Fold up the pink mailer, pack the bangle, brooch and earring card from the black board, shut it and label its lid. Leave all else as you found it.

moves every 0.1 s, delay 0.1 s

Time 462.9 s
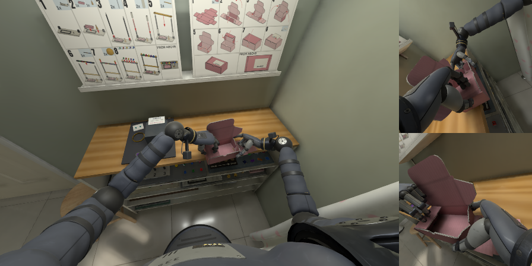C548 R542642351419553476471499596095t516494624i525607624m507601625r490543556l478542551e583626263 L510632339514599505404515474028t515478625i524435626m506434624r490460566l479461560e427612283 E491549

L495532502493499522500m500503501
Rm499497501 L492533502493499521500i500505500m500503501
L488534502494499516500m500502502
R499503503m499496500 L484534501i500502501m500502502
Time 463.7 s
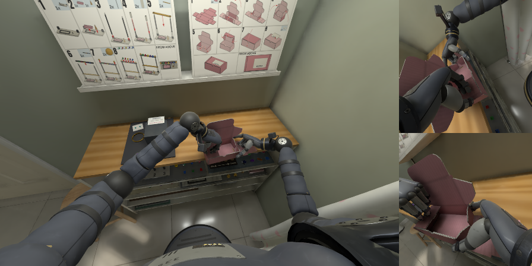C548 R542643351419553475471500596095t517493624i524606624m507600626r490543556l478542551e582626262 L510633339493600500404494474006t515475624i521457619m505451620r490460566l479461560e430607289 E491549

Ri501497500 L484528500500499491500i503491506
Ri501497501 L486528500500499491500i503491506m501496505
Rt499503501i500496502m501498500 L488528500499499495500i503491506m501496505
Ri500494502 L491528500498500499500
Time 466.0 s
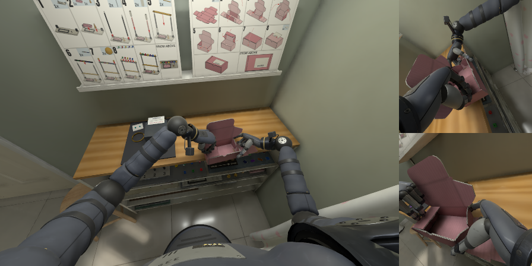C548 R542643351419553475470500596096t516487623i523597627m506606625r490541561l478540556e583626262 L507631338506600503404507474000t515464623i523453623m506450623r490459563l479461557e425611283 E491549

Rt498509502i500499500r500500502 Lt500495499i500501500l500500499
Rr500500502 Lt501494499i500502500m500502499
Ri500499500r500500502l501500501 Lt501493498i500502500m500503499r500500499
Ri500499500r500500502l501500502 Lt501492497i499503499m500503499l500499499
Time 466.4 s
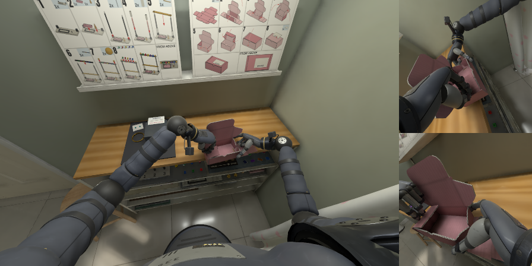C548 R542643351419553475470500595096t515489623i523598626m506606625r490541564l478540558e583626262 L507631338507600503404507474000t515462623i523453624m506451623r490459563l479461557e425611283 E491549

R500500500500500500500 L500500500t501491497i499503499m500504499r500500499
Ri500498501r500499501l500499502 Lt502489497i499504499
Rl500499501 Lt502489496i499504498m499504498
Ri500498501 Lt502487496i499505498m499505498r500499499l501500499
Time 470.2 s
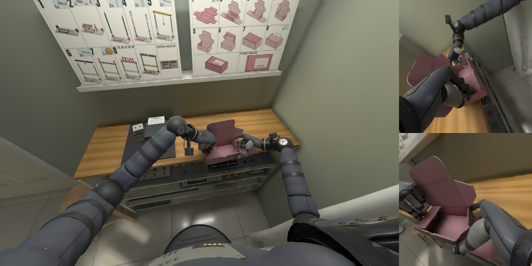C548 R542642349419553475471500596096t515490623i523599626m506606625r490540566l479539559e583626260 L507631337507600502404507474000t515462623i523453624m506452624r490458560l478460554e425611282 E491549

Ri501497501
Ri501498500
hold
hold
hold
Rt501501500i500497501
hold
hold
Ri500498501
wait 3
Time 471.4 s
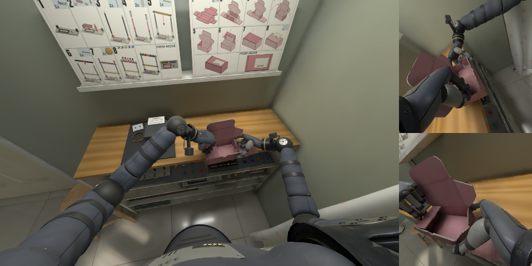C548 R542642349419553475471500596096t516490622i523600626m506606625r490540566l479539559e583626260 L507631337507600502404507474000t515462623i523453624m506452624r490458560l478460554e425611282 E491549

Ri500497501
Rt500502501i500498500
Ri500498500
Ri500498500
Rt499504501i501501500
Ri501502499
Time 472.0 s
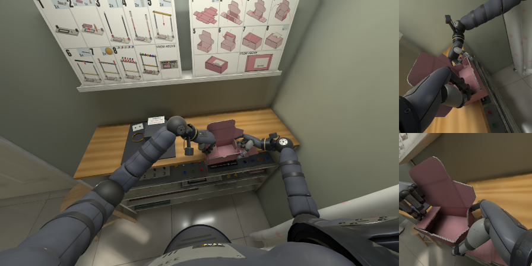C548 R542642349418552476471500596096t516488622i523600626m506606625r490540566l479539559e583626260 L507631337507600502404507474000t515462623i523453624m506452624r490458560l478460554e425611282 E491549

Ri501503499
Ri501502499
Ri501502499
Ri501503499
hold
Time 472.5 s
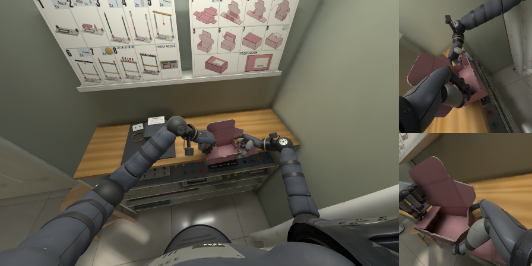C548 R542642349419552475471500596096t515490623i523603625m506606625r490540566l479539559e583626260 L507631337507600502404507474000t515462623i523453624m506452624r490458560l478460554e425611282 E491549

Ri501503499
hold
Ri501502499
Rt501502500
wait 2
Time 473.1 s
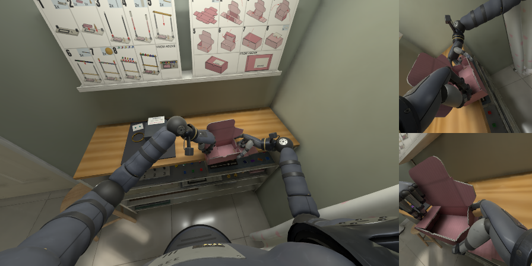C548 R542642349419553475471500596096t515491622i524605624m506606625r490540566l479539559e583626260 L507631337507600502404507474000t515462623i523453625m506452624r490458560l478460554e425611282 E491549

Rt501501500
hold
Ri500502499
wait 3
Ri501503499
hold
hold
Ri500501500
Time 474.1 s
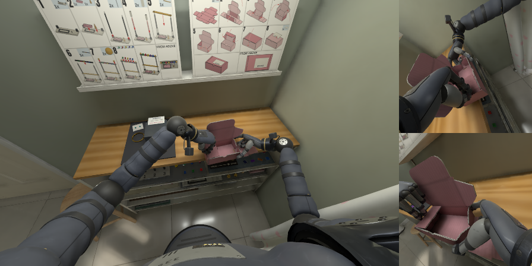C548 R542642349419553475471500596096t516491622i524608624m506606625r490540566l479539559e583626260 L507631337507600502404507474000t515462623i523453625m506452624r490458560l478460554e425611282 E491549

Ri499498501
Rt500498501
Rt500497501
hold
Rt500499500
Rt500499500i501508497m498504500
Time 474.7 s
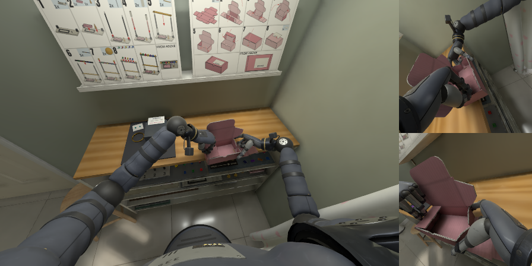C548 R542642349419553475471500596096t515486622i523606624m506606625r490540566l479539559e583626260 L507631337507600502404507474000t515462623i523453625m506452624r490458560l478460554e425611282 E491549

Rt500499500i502510496
hold
Ri501505497
Ri499500500
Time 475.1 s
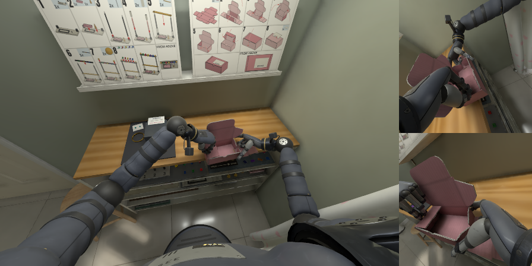C548 R542642349419553475471500596096t515486622i525615620m504610625r490540566l479539559e583626260 L507631337507600502404507474000t515462623i523453625m506452624r490458560l478460554e425611282 E491549

hold
Ri498499501
hold
Rt500501500i498500500
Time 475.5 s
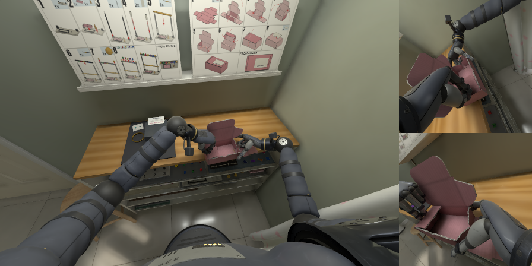C548 R542642349419553475471500596096t515486622i522614621m504610625r490540566l479539559e583626260 L507631337507600502404507474000t515462623i523453625m506452624r490458560l478460554e425611282 E491549

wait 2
R500500501t500501501i501491504m502497500 L498501500501502494500t501500500i501497501m500498501r500500501l501500501
R501500502 L497499501503503487500t500506501i502487503m501489502r500500502l501501502
Rt500502501 L498499501505502484500t500513501i503481501m501481501r500499503l501501504
Ri501494502 L500501500505501482500t500515501i501479501m500483501r500499503l500501504e489512480
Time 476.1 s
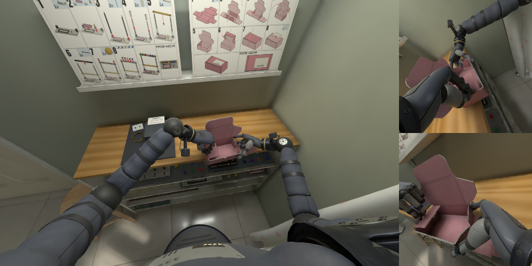C548 R542642350419553475471500596096t515485622i523609623m506607625r490540566l479539559e583626260 L507631337519598505405520477002t515464624i524447626m506447625r490459561l479460556e422614277 E491549

Rt501505502m500499500 L500502500505501482500i500486498m500482499r500500502
Ri501496502 L500503501504500483500i498488499m499487500
Rt501505502 L500504501503499488500i499496500m500489500r500501501
Rt501505502 L500506500i500498500
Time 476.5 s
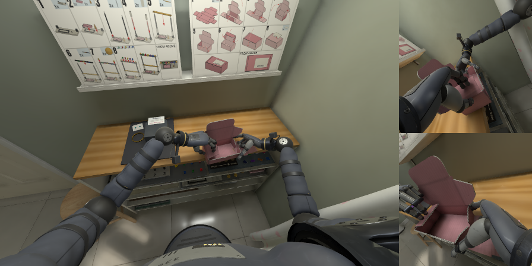C548 R542642350419553475471500596096t515486622i524607624m506606625r490540566l479539559e583626260 L508632338543590510413544479035t515477625i524428625m506426625r490458564l479461559e419619269 E491549

L501507500500500501500r500501501
Rt501505502 L502508500499500505500i500501500r500501501
L502507501498500506500t500497499m500497500e498494510
Rt500505502 L502506501498500506500t500491499i499503500m500502500e496492511
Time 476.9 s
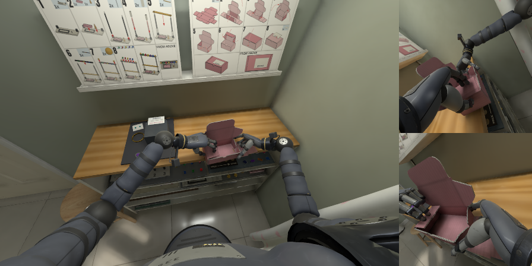C548 R542642350419553475471500596096t515487623i524604625m506606625r490540566l479539559e583626260 L508634338541591511412542479039t515478625i524428625m506423625r490459565l479461559e419618271 E491549

L501504500499500504500m500503500r500500498l500500498
Ri500499500 Lt500492499r500500497
Li500504499m500502500l501500498
Ri500499500 Lt501494499l501499498
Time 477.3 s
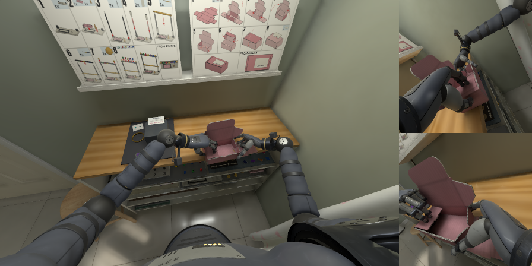C548 R543642350419553475471500596096t515488623i524605625m506606625r490540566l479539559e583626260 L508635338537593509410538478035t515475624i523428626m506424625r490460563l478461558e419617272 E491549

Ri500501500 Lr500499498
Ll500499498
L501502501
L500504501500500498500
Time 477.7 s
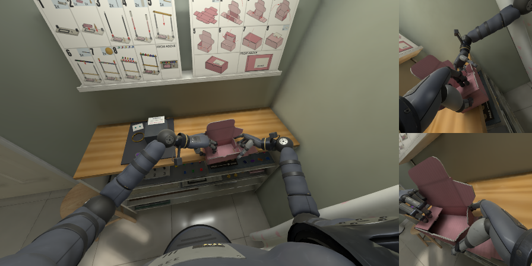C548 R542642350419553475471500596096t515489623i523605624m506606625r490540566l479539559e583626260 L508635338537593509410538478034t515475624i524428625m506425625r490459561l479460555e419617272 E491549

Rt500503501 L498507501501500495500r500500501l500500501
L498509501501500497500
Ri501500500 L500510501499500502500
Rt500502501 L501508501498500507500l500501501
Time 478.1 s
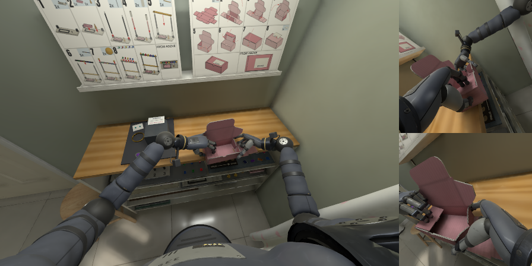C548 R543642350419553475471500596096t515489623i523606624m506606625r490540566l479539559e583626261 L507637338539592510411540479032t515473624i524428625m506425625r491459562l479460556e418618271 E491549

L501507500497500511500
L501505500497500513500i499504500m500502500r500501501
R499500500 L502503501496500514500
L503503501496500515500t500497500i500503500
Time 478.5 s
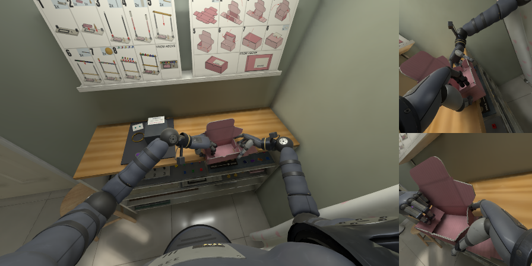C548 R542642350419553475471500596096t515488623i524606624m506606625r490540566l479539559e583626261 L507639338522597506405523477027t515471624i523431625m506427625r491460563l478461557e420614277 E491549

L503503501496500515500t500496500m500501500
L502503501496500515500t500494499i500503500m500502500
L502503501496500515500t500492498i500503499m500503499
L503502501496500516500t500491498i500504500m500504499r499499499
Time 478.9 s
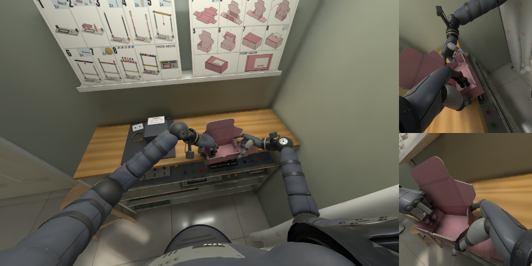C548 R542642350419553475471500596096t515488623i524606624m506606625r490540566l479539559e583626260 L507640338500600500403500477024t515470624i523434625m506429625r491460563l478461557e425609285 E491549

Ri501499500 L503502501497500515500t500491497i500504499l501499499
L501501500498500509500t500490498m500503500
L499501500t500488497i500503500m500503500r500500499
Lt501487496i499503499m500503499l500500499
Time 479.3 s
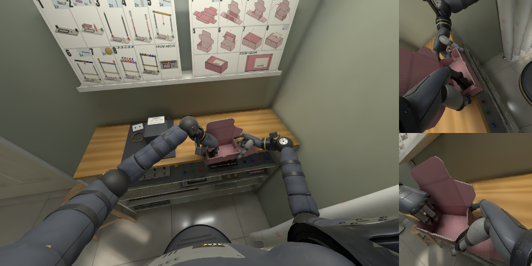C548 R542642350419552475471500596096t515487623i524605625m506606625r490540566l479539559e583626260 L507640338486599497404486477017t515467623i524436624m506433624r490459562l479460556e429605289 E491549

L498500500500500499500t501486496i499505499m500504499
L498500499501500494500t501486496i499506499m500504499r500500499
L498499499503500489500t501486496i499507499
Rt500505501i501501499 L498498498503500486500t501486495i499508498m500503499
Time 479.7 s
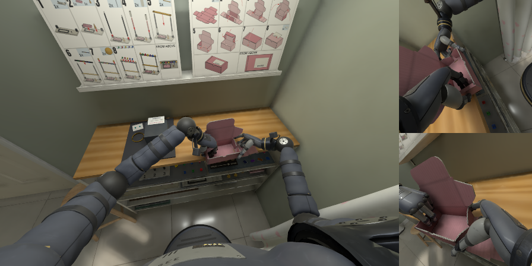C548 R542642350419552475471500596096t515487623i524604625m506606625r490540566l479539559e583626260 L506640338494600499403494476011t515463623i523438625m506437623r490459561l478460555e426607286 E491549

L499498498503500487500t501485495i499509498m500504499l500500499
Ri501502499 L500498499502500491500t501484494i499509497m500504499r500499499
Rt501506502 Lt502483494i499509497m500504499
Lt502482493i499509497m500504499
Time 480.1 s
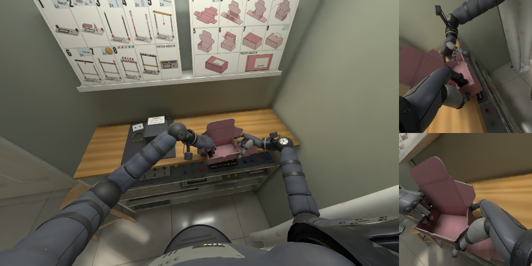C548 R543642350419552475471500596096t514486622i524605625m506606625r490540566l479539559e583626260 L506640337506600502403506477005t515461622i523441624m506440622r490458560l478460554e422611282 E491549

Rt502507503i501502499 Lt502481493i499509497m500504499r500500499
Rt502506502 L502499500t503480492i499510497m500505498l501499499
Rt502504501i501503498 Lt503478491i499511496m499506498
Rt502502500 Lt503477490i499512496m499507497
R497501502t502501500i501503498 L501499502t503476489i498512495r500500499
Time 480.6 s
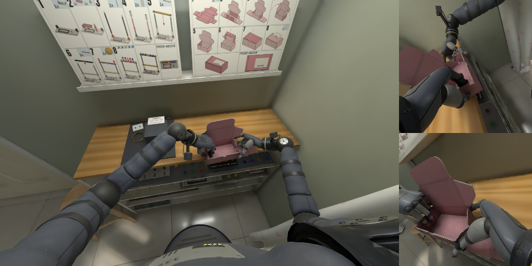C548 R543642350419553475471500596096t514485621i524606624m506606625r490540566l479539559e583626260 L506640338506600502403507476004t515460623i524442625m506441623r490458559l479459554e422611282 E491549

R497501504t502500500 L501499504t503475488
R496500506t501499500i501504498 L500499506t503474488i498513495m500508496l500500499
R496500507 L499499507t504473487r500499499
R496500507t501501501i501505498 L499499507
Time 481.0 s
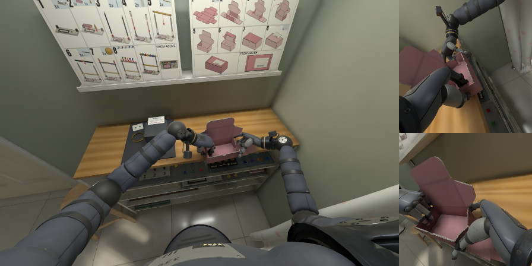C548 R542642352419552475470500596096t514482619i524606624m506606625r490540566l479539559e583626263 L505640340506600502403507476004t515460623i524442625m506441623r490458558l479459553e422610283 E491549

R497501506i500505497 L499499506t504472486i497514494m500510495
Ri500505497 L500499504
Ri500501500 Lt504470484i496516493m499511494r500500499
Ri500499500
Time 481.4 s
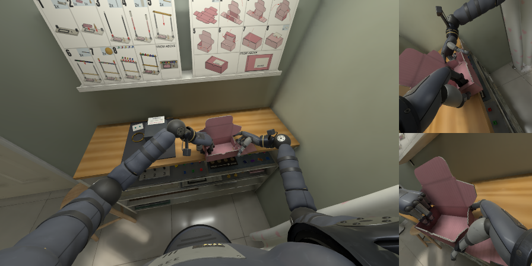C548 R542642353419552475470500596096t515482620i524608624m506606625r490540566l479539559e583625264 L505640341507600502403507476003t515460623i523442625m506441623r490458558l478459553e423609283 E491549

Lt504469483m499512494l500499499
Rt500502501 Lt505468482i498517492m499513493
L502500500500501500500t505470484i498515493m499512494r499499499
R500500499 L503504500499502504500t504476489i499512495m499509495l500500499
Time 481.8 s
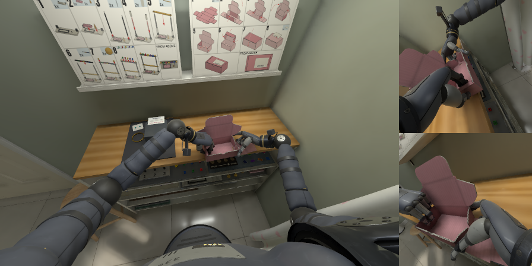C548 R542642353419553475470500596096t515482620i524606624m506606625r490540566l479539559e583625264 L505640342506600502403506477003t514460623i523442624m505441622r490457557l478458552e423609284 E491549

R501500498i500500501 L505508500499503507500t503481492i499509497m500506497
L505512500499502506500t502485494i499507498m500504498r500500499
L503514500498501504500t502487495i499505498m500502499
L502517499498500503500m500500501
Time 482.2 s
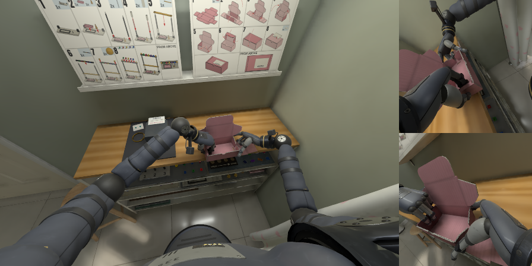C548 R542642353419553475471500596096t514482620i524607624m506606625r490540566l479539559e583625265 L506642342499600501402499479004t514461623i523442624m506442622r490457556l478458551e426607287 E491549

L501517499499500503500t502488496i499504499m500499501
Ri500499501 Lt502489496i499503499m500499501
Rt500502501 Lt502489497
Lt502490497
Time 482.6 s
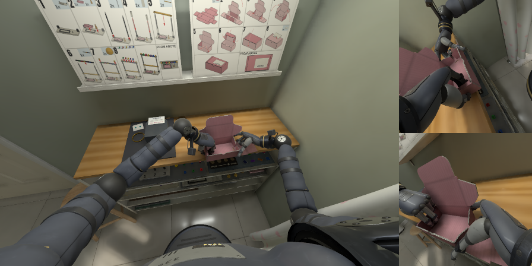C548 R542642353419553475471500596096t515482620i524607624m506606625r490540566l479539559e583625264 L506643342497600501402497479006t515462623i523442624m506441623r490457555l478458551e427607287 E491549

Ri499498501 Lm500499500
hold
L500510499t501490497i500502500m500499501
Ri500499500 L500501501500500500500
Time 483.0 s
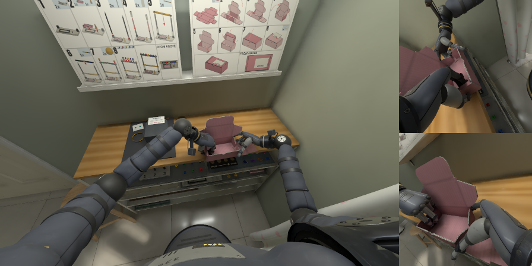C548 R542642353419553475471500596096t514482620i523605624m506606625r490540566l479539559e583626264 L506643342497600501402497479007t515462623i523442624m506440623r490457555l478458551e427607287 E491549

hold
Rt500502500 Li499504499
Ri500501500
hold
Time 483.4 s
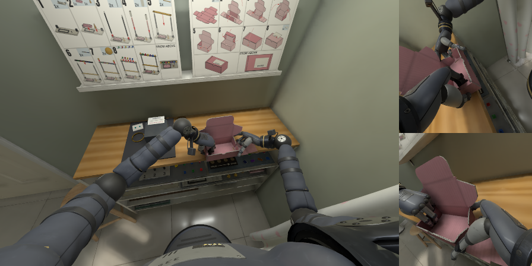C548 R542642353419553475471500596096t514482619i523605624m506606625r490540566l479539559e583625264 L505643342496600501402497479006t515462623i523441625m506439624r490457556l478458551e426607287 E491549

L500500500500500500500
Rt501502501
Ri501499500 Li500505498m500501499
hold
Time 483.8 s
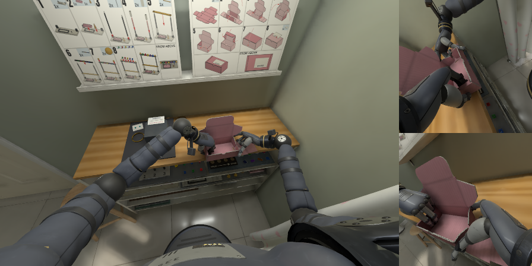C548 R542642353419553475471500596096t514481619i524606624m506606625r490540566l479539559e583625264 L505643342496600501402497479006t515462623i523441625m506440623r490457556l478458551e426607286 E491549

L500500500
hold
hold
hold
R499500497500503500500t501506504i500501500m500497500 Lt501492498
